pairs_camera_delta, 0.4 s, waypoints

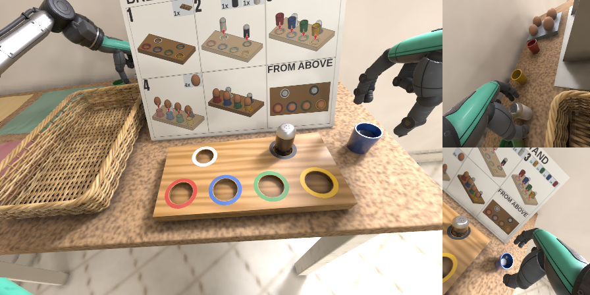R 257 -59 284, 11 66 74, -11 -73 67, 68, tips 15 5 124, 23 89 125, 7 89 125, -10 40 66, -22 39 60. L -261 -223 576, 13 66 74, -68 60 -42, 62, tips 15 -8 124, 24 -85 126, 6 -86 125, -10 -40 67, -21 -39 60. Base. Head 19 28. Camera 1093, -12 -66 -74

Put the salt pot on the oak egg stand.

R: position x=+0 y=+0 z=+0 grip=+1 thumb thumb_x=+0 thumb_y=+0 thumb_z=+0 index index_x=+0 index_y=+0 index_z=+0 middle middle_x=+0 middle_y=+0 middle_z=+0 little little_x=+0 little_y=+0 little_z=+0 | L: position x=+0 y=+1 z=+0 grip=-11 thumb thumb_x=+0 thumb_y=-6 thumb_z=+0 index index_x=+0 index_y=+5 index_z=+0 middle middle_x=+0 middle_y=+7 middle_z=+0 ring ring_x=+0 ring_y=+0 ring_z=+0 little little_x=+0 little_y=+0 little_z=+0
